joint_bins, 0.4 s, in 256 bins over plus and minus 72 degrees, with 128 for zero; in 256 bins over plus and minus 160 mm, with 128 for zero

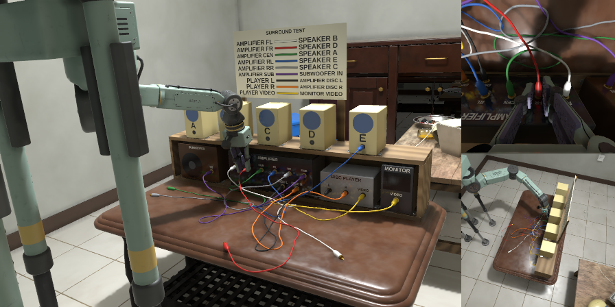R joints -44 87 102 81 -80 -66 -34, 867 32 108, 24 -3 -97, 11 99 0, 16. Torso joints 488. Base. Camera -380 -588 562, 85 45 -28, 45 -89 -8

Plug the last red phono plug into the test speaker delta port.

126 129 127 132 128 127 126 48 128 128 128 128
